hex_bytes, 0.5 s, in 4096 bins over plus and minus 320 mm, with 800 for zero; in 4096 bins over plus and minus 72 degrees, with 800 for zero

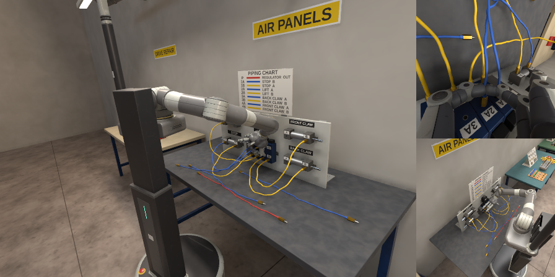R 236 555 1360, -24 76 61, -49 -64 60, 0, tips 0 -12 158, 30 103 173, 0 6 160, -30 108 170. Base. Camera 701, -3 31 95, 100 10 0

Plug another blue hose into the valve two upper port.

7C2802804800800800FFC8008008008008117F68008008008007E0811800800800
